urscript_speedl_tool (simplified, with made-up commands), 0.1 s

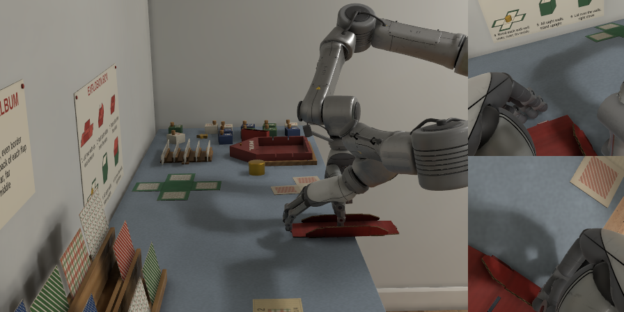R 230 559 1555, 1 76 -65, -1 65 76, 0, tips 22 46 87, 20 46 132, 7 47 80, -11 43 72. L 170 566 1509, -10 90 42, 99 11 1, 104, tips 9 8 133, 25 -112 135, 7 -112 135, -11 -112 131. Base. Camera 591, -1 26 97, 100 3 0

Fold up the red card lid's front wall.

right: speedl(in_tool([0.002, -0.010, 0.012, 0.00, 0.00, 0.00]), a=5)
right: rq_move(255)
right: set_thumb([0.000, 0.000, 0.000])
right: set_index([0.000, 0.000, 0.000])
right: set_middle([0.000, 0.000, 0.000])
right: set_ring([0.000, 0.000, 0.000])
left: speedl(in_tool([0.000, 0.000, 0.000, 0.00, 0.00, 0.00]), a=5)
left: rq_move(9)
left: set_thumb([0.000, 0.000, 0.000])
left: set_index([0.000, 0.000, 0.000])
left: set_middle([0.000, 0.000, 0.000])
left: set_ring([0.000, 0.000, 0.000])
set_base([0.000, 0.000, 0.00])
